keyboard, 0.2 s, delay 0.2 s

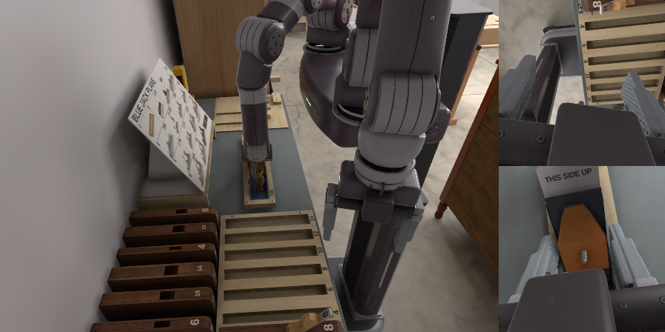R -6 652 872, -1 71 71, 100 -1 3, 57. L 156 394 320, 0 100 1, -97 -1 25, 94. Base. Camera 716, -3 62 79, 100 5 0

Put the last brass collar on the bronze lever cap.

R> r10 s10
